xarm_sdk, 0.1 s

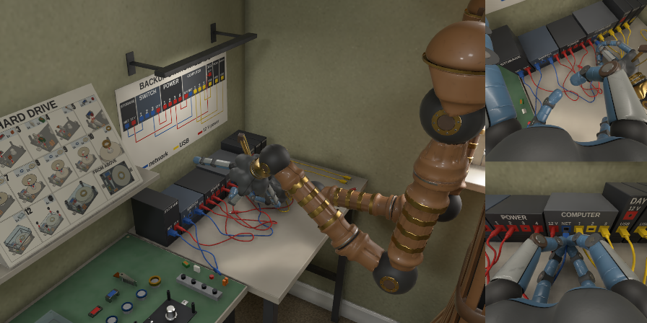R 772 -106 53, 98 -1 -20, -15 -71 -69, 1, tips 0 -11 177, 13 0 177, 1 10 178, -10 -1 179. L 663 144 224, 65 -36 -67, 8 -85 53, 28, tips 0 24 163, 146 0 157, 0 -24 163, -146 0 157. Base. Camera -12 1209 1011, 45 -74 -49, -85 -52 0
right.set_servo_cartesian([772.2, -105.7, 53.2, -106.6, -44.3, -78.9])
right.set_gripper_position(5)
right.move_thumb(0.0, -10.7, 176.6)
right.move_index(12.9, 0.2, 177.5)
right.move_middle(1.0, 10.0, 178.3)
right.move_ring(-10.2, -1.1, 178.6)
left.set_servo_cartesian([663.1, 144.1, 223.7, 141.8, -31.6, 27.5])
left.set_gripper_position(123)
left.move_thumb(0.0, 24.2, 162.8)
left.move_index(145.8, 0.1, 157.3)
left.move_middle(0.3, -23.7, 162.6)
left.move_ring(-146.1, 0.3, 157.4)
base.move(0.0, 0.0, 0.0)

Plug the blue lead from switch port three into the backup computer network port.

right.set_servo_cartesian([776.1, -106.0, 54.5, -105.9, -45.8, -79.9])
right.set_gripper_position(0)
right.move_thumb(0.0, 2.9, 167.8)
right.move_index(-10.4, 0.0, 162.0)
right.move_middle(0.2, -15.9, 160.3)
right.move_ring(14.3, 0.0, 161.3)
left.set_servo_cartesian([663.1, 144.3, 223.7, 141.8, -31.6, 27.5])
left.set_gripper_position(122)
left.move_index(145.4, 0.1, 157.6)
left.move_middle(0.3, -23.8, 162.7)
left.move_ring(-146.0, 0.3, 157.5)
base.move(0.0, -0.3, 0.0)
